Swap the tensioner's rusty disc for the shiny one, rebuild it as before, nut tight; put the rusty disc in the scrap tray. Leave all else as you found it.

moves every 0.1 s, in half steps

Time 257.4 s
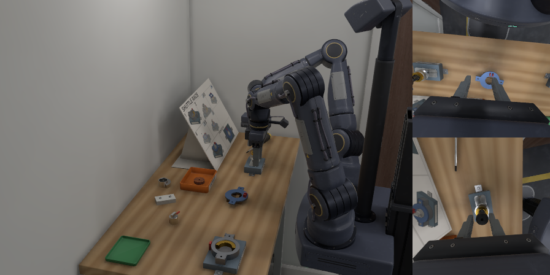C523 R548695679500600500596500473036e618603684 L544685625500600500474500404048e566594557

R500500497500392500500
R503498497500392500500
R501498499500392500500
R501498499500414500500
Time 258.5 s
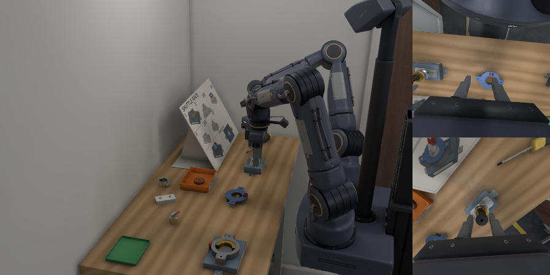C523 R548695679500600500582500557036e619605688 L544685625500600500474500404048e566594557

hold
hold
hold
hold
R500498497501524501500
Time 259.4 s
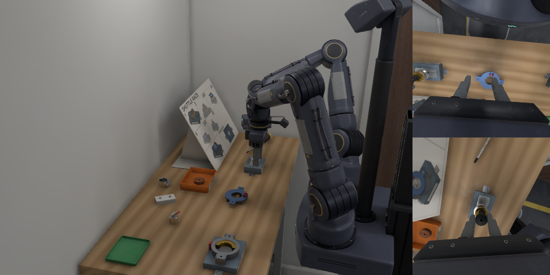C523 R548695679500600500600500502026e618603685 L545685625500600500474500404048e566594557

R499498496501610501500
R496498496501614501500e498496491
R496498496501612501500
R496500496500610503500
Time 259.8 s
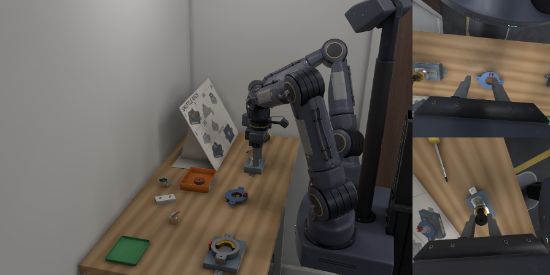C523 R548695679501600500573500431026e618602683 L545686625500600500474500404048e566594557

R494500497500612503500
R494500497500610503500
R494500497501612501500
R497498500501612501500
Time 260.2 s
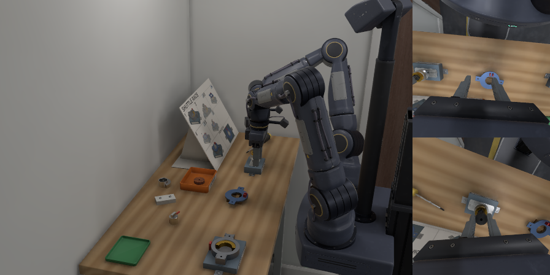C523 R548695679500600500503500400025e617600680 L544685625500600500474500404048e566594557

R497498500501612501500
R497498500501612501490
R497500500501612501500
R497500500501612501500
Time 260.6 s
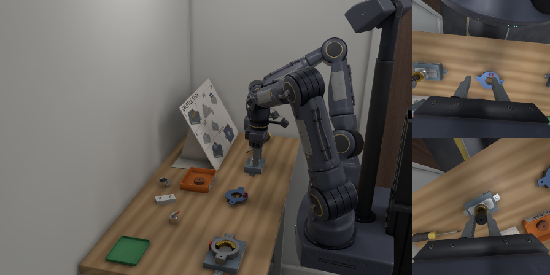C523 R548695679500600500431500427025e617599678 L544685624500600500474500404048e566594557

R497498500501612501500
R497498500501610501500e497498497
R497498500501610501500
R497498500500612500500
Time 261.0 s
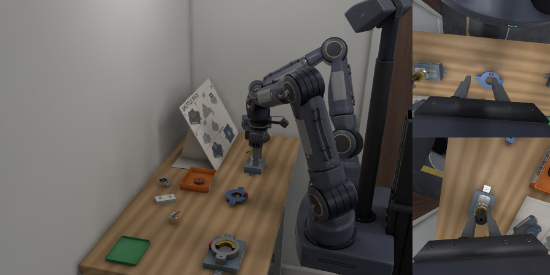C523 R548695679500600500400500497025e616599677 L544685625500600500474500404048e566594557

R497498500501612499500
R497498500501612499500
R497498500501612501500
R497498500501610501500
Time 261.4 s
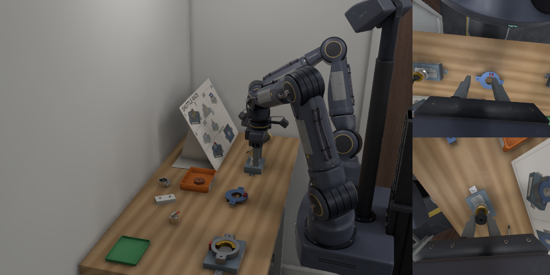C523 R548695679501600500427501568025e615598675 L544685625500600500474500404048e566594557

R497498500501614501500
R497498500501590501500
R497498500501548501500
hold
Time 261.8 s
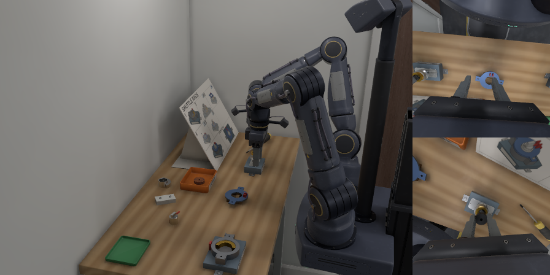C523 R548695679501600499478501597025e615597673 L544685625500600500474500404048e566594557

hold
R501498499500500500500
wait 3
R501498499500500500511
hold
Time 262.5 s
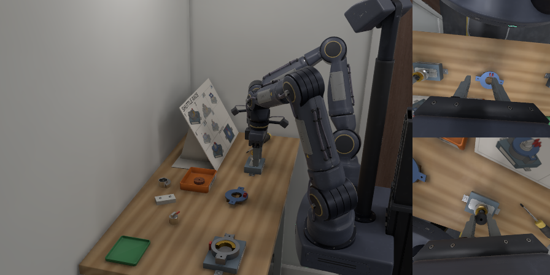C523 R548695679501600499478501598025e615597673 L544685625500600500474500404048e566594557

hold
hold
R500498497501498501500
R500500497501464501500
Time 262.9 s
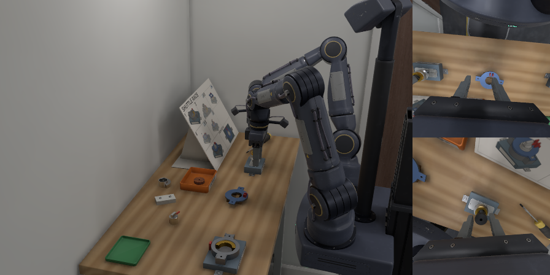C523 R548695679500600499476501597036e615597673 L544685625500600500474500404048e566594557

R499500499501422501500
R500500500501396501500
R500498500500390500500
R501498499500390500500
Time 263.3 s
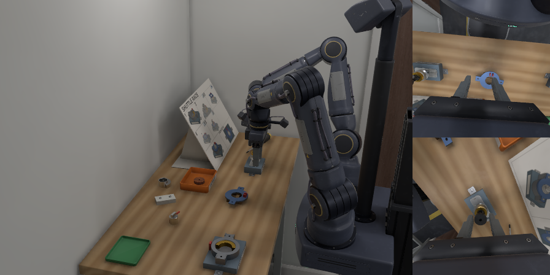C523 R548695679500600500418500557036e615598674 L544685625500600500474500404048e566594557

R500498497500392500500
R501498499500392500500
R501498499500390500500
R501498499500388500500
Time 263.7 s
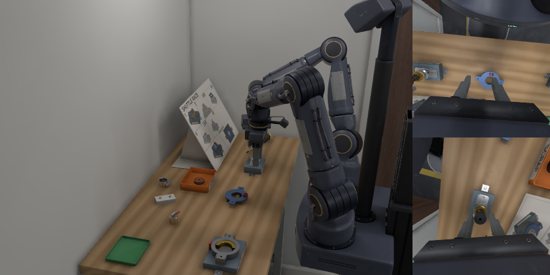C523 R547695679500600500402500483036e616598676 L544685625500600500474500404048e566594557

R503500497500390500500
R501500499500390500500
R501498499500390500500
R500498497500388500500e503508516
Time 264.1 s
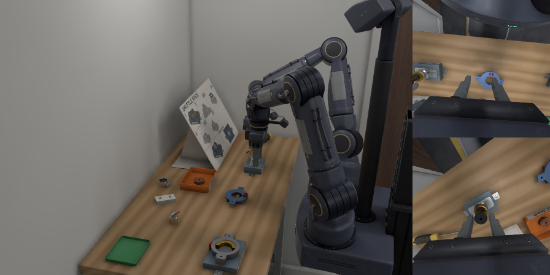C523 R548695679500600500443500418036e616599677 L544685625500600500474500404048e566594557

R501498499500390500500
R501500499500392500500
R500498497500392500500
R502498496500388500500
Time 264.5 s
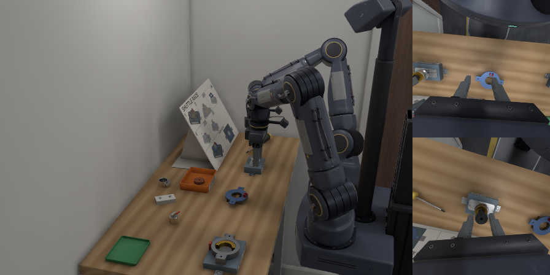C523 R547695679500600500517500402036e617600680 L544685625500600500474500404048e566594557

R501498499500388500500
R501498499500392500500
R501498499500392500500
R501498499501390501500
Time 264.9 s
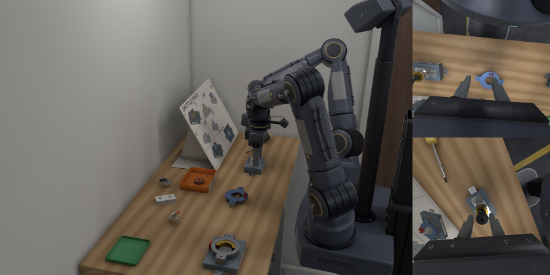C523 R548695679500600500581500442036e617601682 L544685625500600500474500404048e566594557

R501500499501390501500
R500500497500388500500e503510519
R500498497500390500500
R501498499500392500500
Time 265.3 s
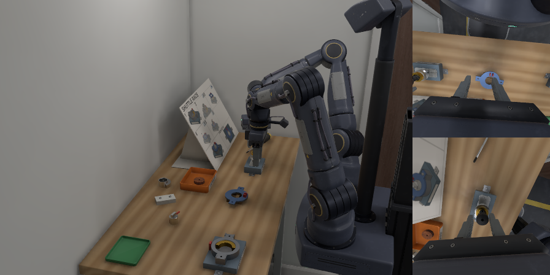C523 R547695679500600500599500517036e618603685 L544686625500600500474500404048e566594557

R503498497500392500500
R503498497500388500500
R501498499500390500500
R501500499500426500500
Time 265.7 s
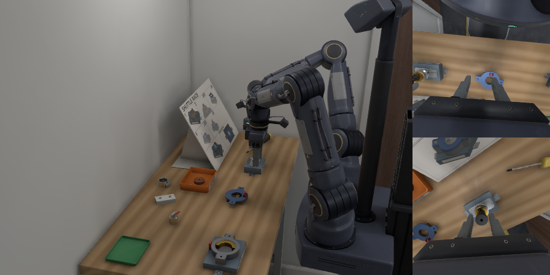C523 R548695679500600500559500581036e619604687 L544685625500600500474500404048e566594557

R501500499500468500500
hold
R500498497500500500481
hold
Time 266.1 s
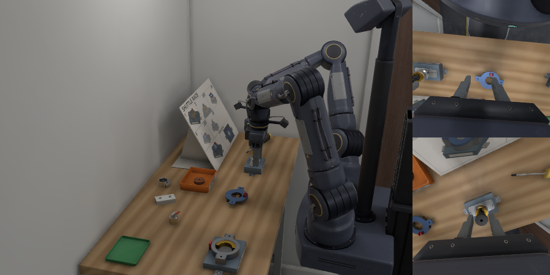C523 R547695679500600500554500584036e619605688 L544685625500600500474500404048e566594557

R501498499
hold
hold
hold
R502498496500504500500
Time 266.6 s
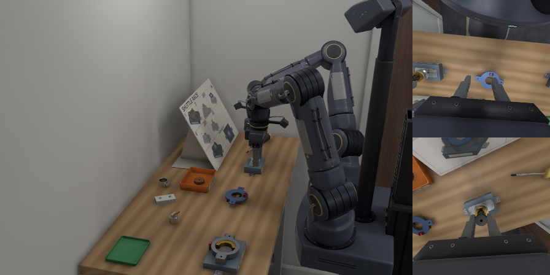C523 R548695679500600500554500584025e619605688 L544686625500600500474500404048e566594557

R502498496500536500500
R502498496500576500500
R502498496500604500500
R502498496500610500500e498494491
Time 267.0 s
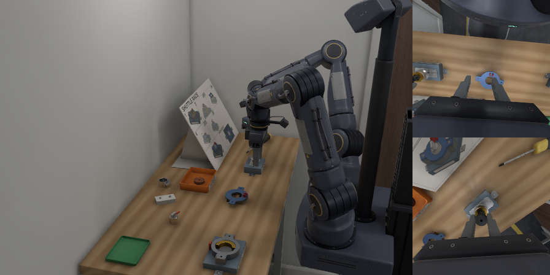C523 R548695679500600500585500553025e618604686 L544685625500600500474500404048e566594557

R499498496500612500500
R499498496500610500500
R499498496500610500500
R497498494500610500500
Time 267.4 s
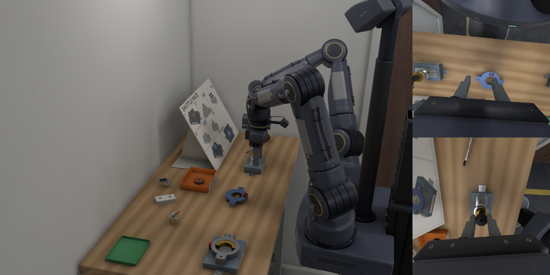C523 R548695680500600500598500478025e618602683 L545685625500600500474500404048e566594557

R496498496501612501500
R496498496500614500500
R496498496500614500500
R494498497501612501500
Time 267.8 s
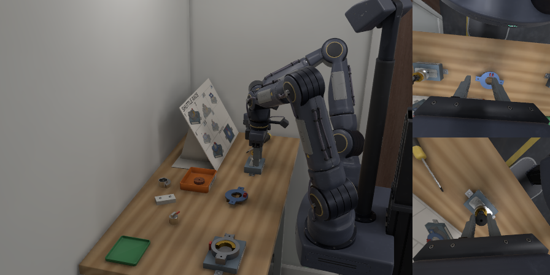C523 R549695679501600500552499415025e617600681 L545685625500600500474500404048e566594557

R494498497501610501500
R493498498501610501500
R493498498501610501500
R494498500501612501500
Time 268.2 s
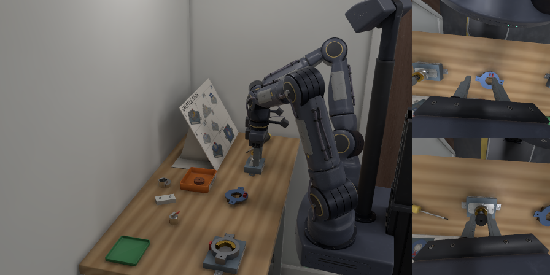C523 R549696679501600499478500402025e617599678 L545685624500600500474500404048e566594557

R493498501503612503500e497498497
R493498501503612503500
R494498503503610500500
R494498503503612500500
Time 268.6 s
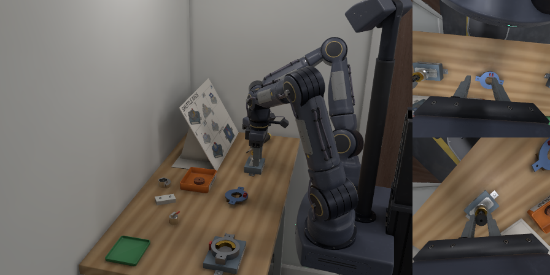C523 R548696678501600499415500448025e616599677 L544685624500600500474500404048e566594557

R496498504503610500500
R496498504503612500500
R497498503503612500500
R498498504503610500500
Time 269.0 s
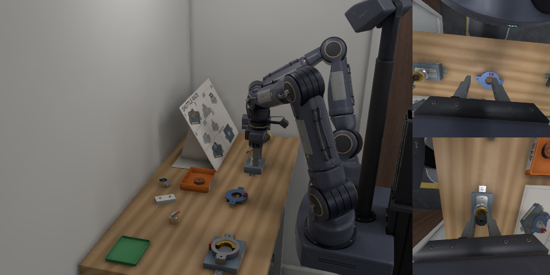C523 R548696678500600499403501523025e615598675 L544685624500600500474500404048e566594557

R498498504503612500500
R500498503503610500500
R500498503503608500500
R500498503501606499500
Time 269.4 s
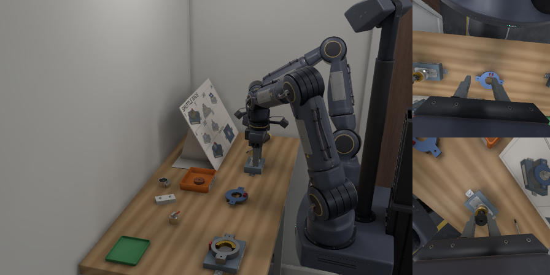C523 R548696679500600499447501585025e615597673 L544686624500600500474500404048e566594557

R501498501501576499500
R501498501501536499500
hold
hold
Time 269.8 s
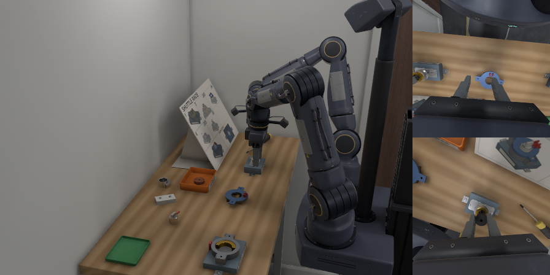C523 R547696679500600499479501598025e615597673 L544685624500600500474500404048e566594557

R503498500501500499511
hold
hold
hold
R501498499501498501500
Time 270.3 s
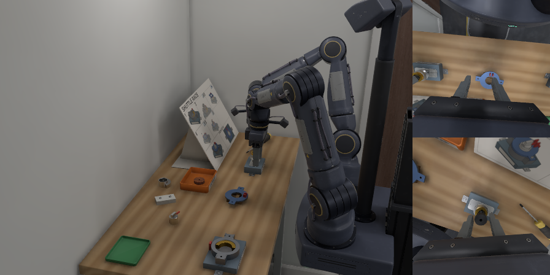C523 R548696679500600500479501598036e615597673 L544685625500600500474500404048e566594557

R500498497501464501500
R500498497500422500500
R501498499500398500500e502508514
R501498499500392500500
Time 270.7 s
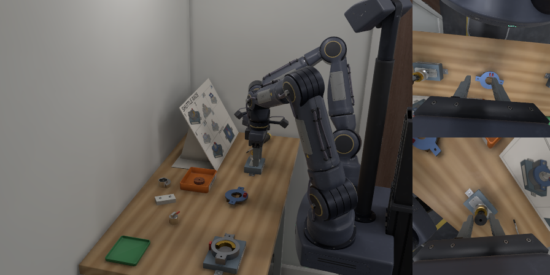C523 R548696679500600500431500572036e615597674 L544686625500600500474500404048e566594557

R501498499500392500500
R500498497500390500500
R501500499500390500500
R501500499500390500500
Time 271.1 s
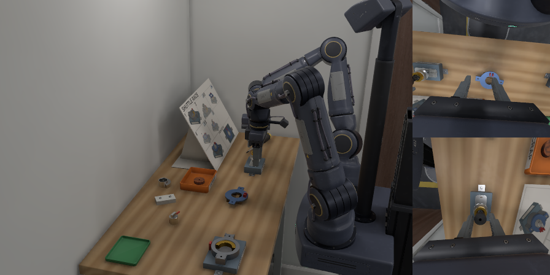C523 R548696679500600500400500503036e616598676 L544685625500600500474500404048e566594557

R501498499500388500500
R501498499500390500500
R501498499500392500500
R501500499500388500500
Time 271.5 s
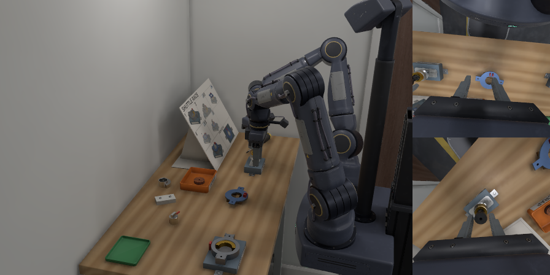C523 R548695679500600500428500431036e616599677 L544685625500600500474500404048e566594557

R500498497500388500500
R502498496500392500500
R501498499500390500500e503508516
R501500499500392500500
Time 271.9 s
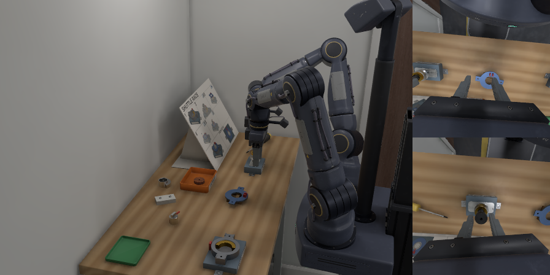C523 R548695679500600500498500400036e617600679 L544686624500600500474500404048e566594557

R501500499500390500500
R503498497500390500500
R501498499500390500500
R501498499500392500500
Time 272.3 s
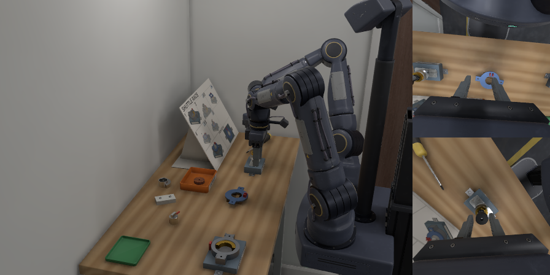C523 R548696679500600500569500428036e617601681 L544685625500600500474500404048e566594557

R501498499500390500500
R500498497500390500500
R500498497500390500500
R501498499499390501500
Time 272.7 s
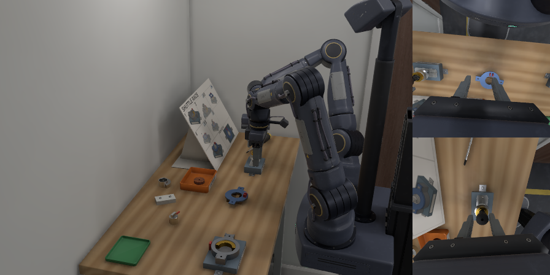C523 R547695679500600500600500497036e617602683 L544685625500600500474500404048e566594557

R501498499499388501500e506510519
R503500497500388500500
R501500499501390501500
R500498497501392501500
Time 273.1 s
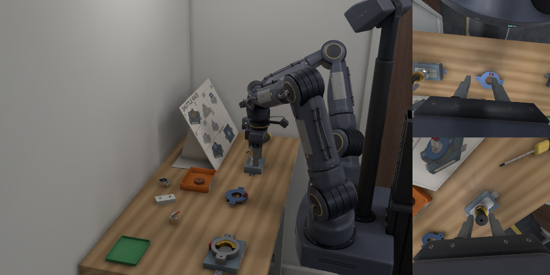C523 R548696679500600500572500569036e618604687 L544686625500600500474500404048e566594557

R500498497500426500500
hold
R501498499500494500500
R503498497500500500481
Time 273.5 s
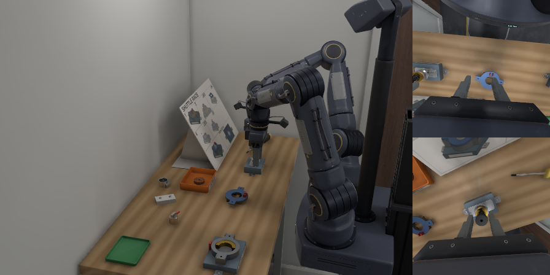C523 R548696679500600500554500584036e618605688 L544686625500600500474500404048e566594557

hold
hold
hold
hold
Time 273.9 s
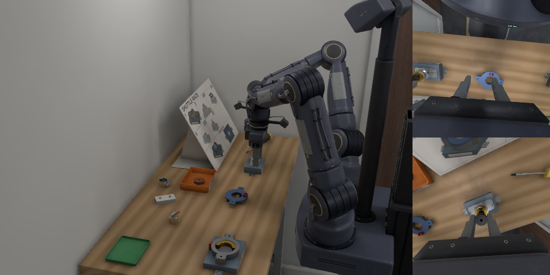C523 R548696679500600500554500584025e618605688 L544685625500600500474500404048e566594557

hold
R500498497500502500500
R500498497500536500500
R500498497501578501500
R500498497501604501490
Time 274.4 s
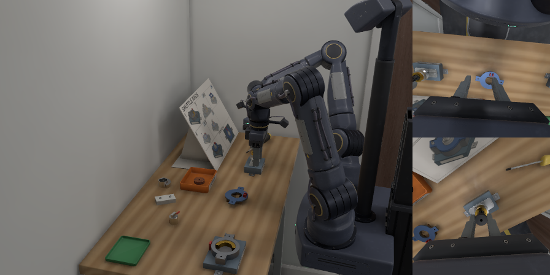C523 R548696679500600500573500568025e618604687 L544685625500600500474500404048e566594557

R500498497500610500500
R500498497500610500500
R499498496500610500500
R499498496500610500500e496496493
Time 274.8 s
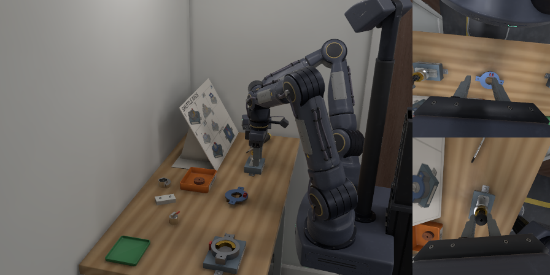C523 R548696679500600500600500496025e618602683 L544685625500600500474500404048e566594557

R497498497500608500500
R497498497500612500500
R497498497501610501500
R497498497501612501500
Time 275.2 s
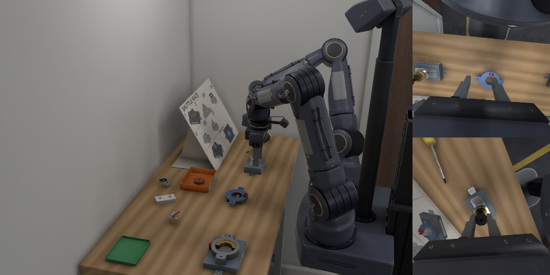C523 R548696679500600500569500427025e618601681 L544685625500600500474500404048e566594557

R496498498500612500500
R496498498500612500500
R496498498501612501500
R494498500501612501500
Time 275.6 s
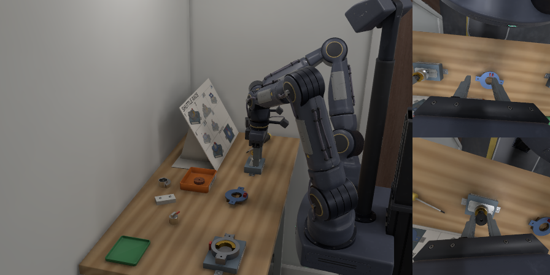C523 R548696679500600499497499400025e617600679 L544685625500600500474500404048e566594557

R494498500503612500500
R494498500503610500500
R496498501501610501500
R496498501501610501500e497500497
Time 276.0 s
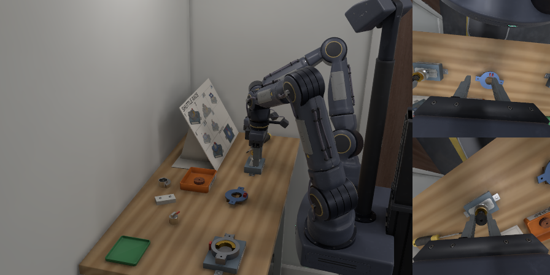C523 R548696679501600499427500432025e616599677 L544685624500600500474500404048e566594557

R496498501503610500500
R496498501503612500500
R497498503503610500500
R497498503503612500500
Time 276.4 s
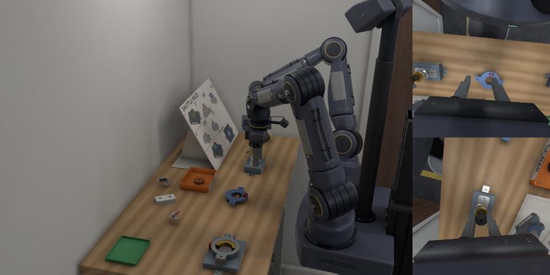C523 R548696679500600499400500503025e616598676 L544685624500600500474500404048e566594557

R497498503503610500500
R499498501503612500500
R499498501503612500500
R499498501503612500500
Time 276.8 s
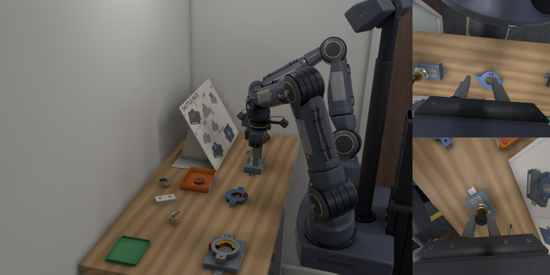C523 R548696679500600499432501573025e615597674 L544685625500600500474500404048e566594557

R499498501503606500500
R500498500501576501500
R500498500500534500500
hold
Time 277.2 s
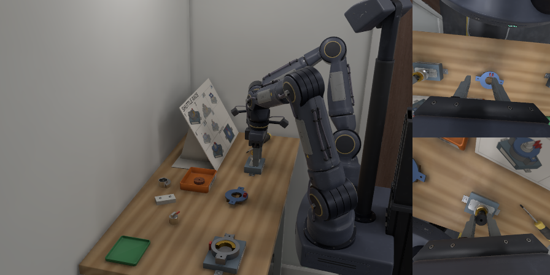C523 R548696679500600499478501598025e614597673 L544686625500600500474500404048e566594557

hold
R500498500501500501511
hold
hold
